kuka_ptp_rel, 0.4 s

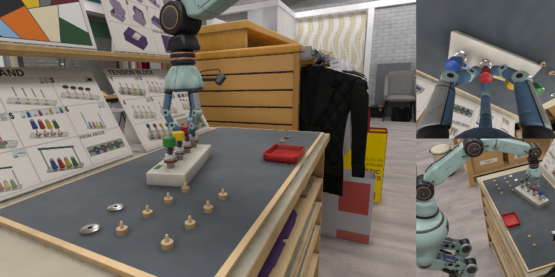R joints 6 41 60 2 68 -104, 612 -66 104, 0 1 -100, -13 99 1, 21, tips 0 -18 146, 16 9 146, -16 9 146. Torso joints 156. Base. Camera 228 502 221, 48 -85 -21, -87 -49 -4

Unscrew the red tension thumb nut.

PTP_REL {A1 -0.03, A2 0.11, A3 -0.24, A4 -0.01, A5 0.16, A6 -50.56}
GRIP(5.9)
SET_thumb({thumb_x 0.0, thumb_y -0.9, thumb_z 0.4})
SET_index({index_x 1.4, index_y 0.4, index_z 0.8})
